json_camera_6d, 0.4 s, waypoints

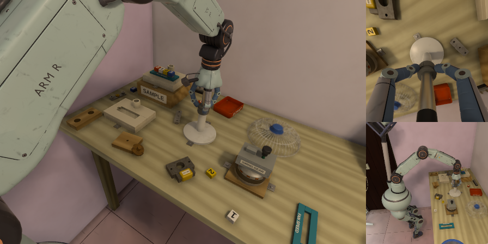R 75 -58 712, -7 77 63, -2 -63 77, 35, tips 0 -26 146, 22 13 146, -22 14 146. Camera 529, 7 -77 -63
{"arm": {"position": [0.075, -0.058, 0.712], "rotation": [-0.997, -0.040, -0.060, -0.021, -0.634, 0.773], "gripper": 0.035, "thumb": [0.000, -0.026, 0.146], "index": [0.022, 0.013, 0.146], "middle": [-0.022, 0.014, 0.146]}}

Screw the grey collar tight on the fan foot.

{"arm": {"position": [0.075, -0.058, 0.710], "rotation": [-0.666, -0.506, 0.548, 0.743, -0.381, 0.551], "gripper": 0.021, "thumb": [0.000, -0.013, 0.141], "index": [0.008, 0.004, 0.139], "middle": [-0.006, 0.002, 0.138]}}
